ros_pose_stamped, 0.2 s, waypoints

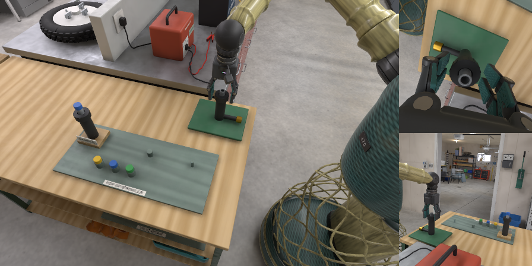R 622 -204 142, 1 1 -100, 100 -9 1, 67. Camera 631 469 734, 7 -63 -78, -99 -13 2
pose: {position: {x: 0.6218, y: -0.2037, z: 0.1416}, orientation: {x: -0.740, y: -0.673, z: -0.005, w: 0.001}}
gripper: {position: 0.0665}

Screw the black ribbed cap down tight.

pose: {position: {x: 0.6220, y: -0.2038, z: 0.1416}, orientation: {x: -0.578, y: -0.816, z: -0.005, w: 0.001}}
